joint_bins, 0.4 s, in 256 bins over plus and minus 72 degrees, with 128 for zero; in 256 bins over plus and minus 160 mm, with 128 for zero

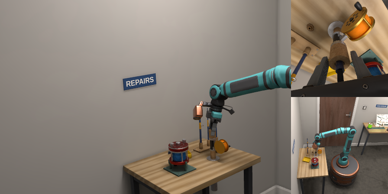R joints -11 -8 116 11 66 -60, 569 140 157, 9 20 -98, -92 39 0, 48. Base. Camera -817 1087 722, 90 -37 -20, -40 -92 -8

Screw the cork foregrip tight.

128 134 122 126 146 49 111 128 128 128
